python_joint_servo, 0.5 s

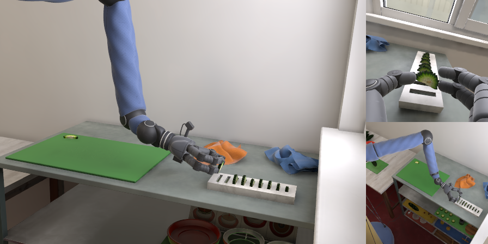R joints -48 100 -45 92 -67 -28 -22, -167 -1041 70, -76 -59 -26, -64 76 15, 41, tips 0 -32 158, 15 30 159, -15 33 160. Torso joints 862. Base. Camera -1106 -301 515, 82 -51 -26, -52 -85 5
arm.servo_j([-0.840, 1.744, -0.790, 1.610, -1.171, -0.491, -0.381])
arm.gripper.move(0.041)
arm.move_thumb(0.000, -0.032, 0.158)
arm.move_index(0.015, 0.030, 0.159)
arm.move_middle(-0.015, 0.033, 0.160)
torso.move(0.862)
base.move(0.000, 0.000, 0.000)

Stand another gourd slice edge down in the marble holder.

arm.servo_j([-0.848, 1.714, -0.789, 1.568, -1.163, -0.513, -0.403])
arm.gripper.move(0.038)
arm.move_thumb(0.000, -0.030, 0.158)
arm.move_index(0.015, 0.030, 0.160)
arm.move_middle(-0.015, 0.030, 0.160)
base.move(0.000, 0.000, -0.001)
